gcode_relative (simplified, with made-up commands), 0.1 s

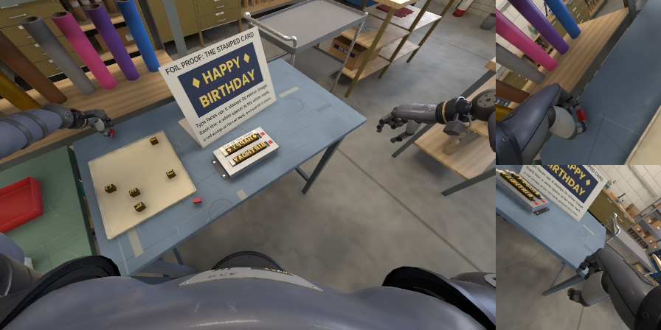R 540 -441 132, 4 3 -100, 77 64 5, 21, tips 15 22 125, 15 72 126, 7 43 74, -10 40 66, -21 39 59. L 620 578 21, 4 1 -100, -98 -20 -4, 10, tips 15 -28 124, 16 -63 125, 6 -43 72, -10 -41 64, -21 -39 58. Base. Camera 119 2 601, 52 2 -85, 3 -100 0

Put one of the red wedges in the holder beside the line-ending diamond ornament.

T1 G91 G1 X0.0 Y0.0 Z0.0 A0.0 B0.0 C0.0 S21.1
T2 G91 G1 X0.0 Y0.1 Z14.8 A0.0 B0.0 C0.0 S0.0
T2 M100 (middle) 0.1 -0.2 -2.1
T2 M100 (ring) 0.0 -0.5 -1.8
T2 M100 (little) -0.1 -0.6 -1.7
